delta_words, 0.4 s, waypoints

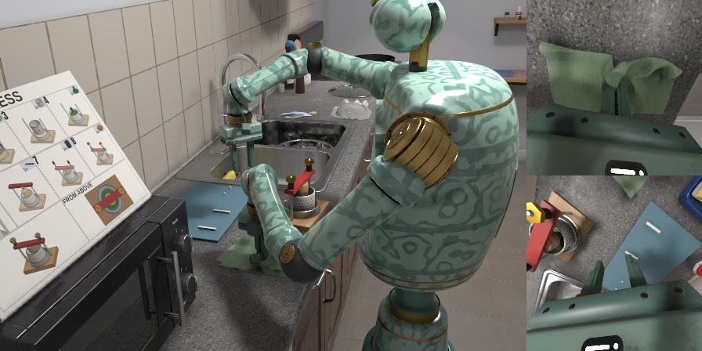R -79 540 1359, 0 100 0, -90 0 -45, 38. L -28 712 1147, 0 100 0, 86 0 -51, 2. Base. Camera 726, -1 39 92, 100 4 0

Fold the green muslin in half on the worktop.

R right 0 L left 1 up 18 tipaway 0 close 2 B500500500
